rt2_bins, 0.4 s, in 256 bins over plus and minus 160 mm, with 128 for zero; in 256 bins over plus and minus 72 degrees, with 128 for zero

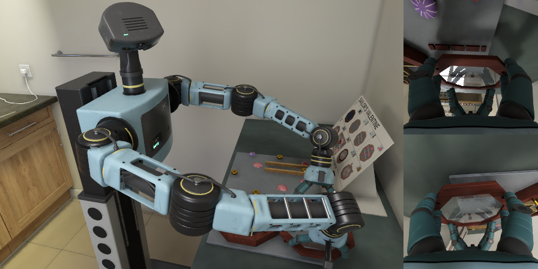R 604 -117 56, -6 47 -88, -100 1 7, 112, tips 18 -67 131, 19 66 131, -19 66 131, -19 -66 131. L 603 12 58, -4 -43 -90, 100 0 -4, 112, tips 19 66 131, 19 -67 131, -19 -66 131, -19 66 131. Base. Camera 479 -728 662, -26 86 -44, 96 27 -4

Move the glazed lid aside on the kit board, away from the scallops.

0 128 128 115 128 128 128 24 129 129 129 128 128 128 128 128 128 128 128 128 128 128 116 128 128 128 23 128 128 128 128 129 128 128 128 128 128 128 128 128 128 128
